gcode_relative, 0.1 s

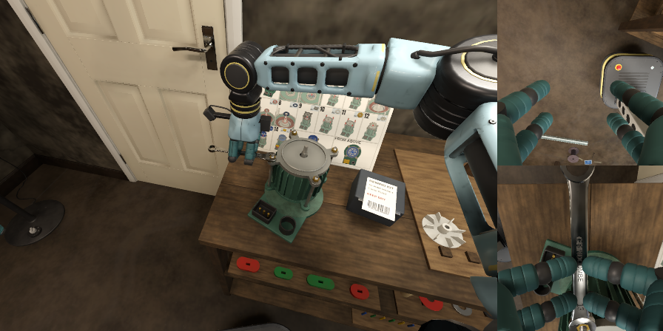R 500 -47 169, 0 -1 -100, 94 -34 1, 3, tips 19 -10 109, 19 9 109, -19 10 109, -19 -10 109. L 302 401 241, 0 0 -100, 0 -100 0, 56, tips 19 36 131, 19 -36 131, -19 -37 131, -19 36 131. Base. Head -7 49. Camera 129 -7 558, 65 -8 -75, -12 -99 0

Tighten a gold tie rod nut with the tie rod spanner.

T1 G91 G1 X-2.6 Y0.6 Z-0.1 A-0.1 B0.1 C2.2 S0.0
T2 G91 G1 X0.0 Y0.0 Z0.0 A0.0 B0.0 C0.0 S56.2
